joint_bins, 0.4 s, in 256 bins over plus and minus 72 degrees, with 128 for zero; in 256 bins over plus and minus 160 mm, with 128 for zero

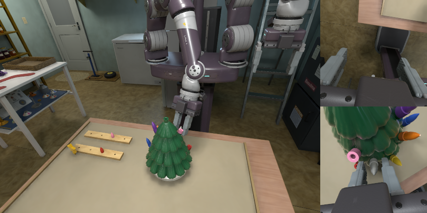R joints -40 20 45 88 -56 26 113, 427 14 981, 38 -16 -91, -38 -92 0, 30. L joints 27 -13 13 128 0 52 -27, 270 293 1175, 0 -1 -100, 0 -100 1, 94. Torso joints 803. Base. Camera 880 110 1404, -78 -29 -56, -30 95 -7

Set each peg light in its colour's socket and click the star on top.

126 123 125 134 133 131 124 83 128 128 128 128 128 128 128 255 128 128 128 128
